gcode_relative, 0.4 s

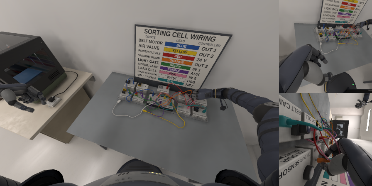R 603 -398 895, 68 37 -63, -38 92 13, 0, tips 13 36 123, 16 57 125, 7 45 63, -11 43 56, -22 42 51. L 341 410 1157, -41 -64 -65, -91 35 23, 16, tips 15 -25 124, 15 -68 125, 7 -43 74, -10 -40 66, -22 -39 59. Base. Head 0 50. Camera 126 1 1495, 64 0 -77, 0 -100 0

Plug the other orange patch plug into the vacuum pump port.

T1 G91 G1 X2.3 Y-3.0 Z-10.5 A0.0 B0.0 C0.0 S0.0
T1 M100 (thumb) 0.5 1.1 -1.1
T1 M100 (index) 0.0 -1.0 -0.6
T1 M100 (middle) 0.0 0.0 -1.3
T2 G91 G1 X0.0 Y0.0 Z0.0 A0.0 B0.0 C0.0 S15.6
